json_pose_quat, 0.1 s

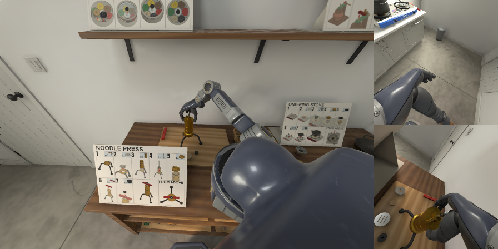R 492 -506 224, -1 -1 -100, 90 43 -1, 54, tips 14 12 125, 24 81 125, 6 81 125, -9 40 61, -21 40 54. L 365 458 434, 61 -37 -70, -10 -91 40, 96, tips 15 12 123, 21 -106 124, 4 -106 125, -13 -107 122, -28 -104 102. Base. Head -47 40. Camera 90 -62 688, 52 -56 -64, -73 -69 0
{"right": {"position": [0.492, -0.506, 0.224], "rotation": [0.001, 0.532, 0.847, -0.008], "gripper": 0.054, "thumb": [0.014, 0.012, 0.125], "index": [0.024, 0.081, 0.125], "middle": [0.006, 0.081, 0.125], "ring": [-0.009, 0.040, 0.061], "little": [-0.021, 0.040, 0.054]}, "left": {"position": [0.365, 0.458, 0.434], "rotation": [0.209, 0.922, 0.019, 0.326], "gripper": 0.096, "thumb": [0.015, 0.012, 0.123], "index": [0.021, -0.106, 0.124], "middle": [0.004, -0.106, 0.125], "ring": [-0.013, -0.107, 0.122], "little": [-0.028, -0.104, 0.102]}, "base": [0.000, 0.000, 0.000], "head": [-0.814, 0.700]}

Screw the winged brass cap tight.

{"right": {"position": [0.492, -0.506, 0.223], "rotation": [0.000, 0.696, 0.718, -0.004], "gripper": 0.039, "thumb": [0.017, 0.042, 0.119], "index": [0.023, 0.066, 0.124], "middle": [0.006, 0.067, 0.122], "ring": [-0.009, 0.040, 0.058], "little": [-0.021, 0.040, 0.052]}, "left": {"position": [0.366, 0.458, 0.433]}, "head": [-0.813, 0.700]}
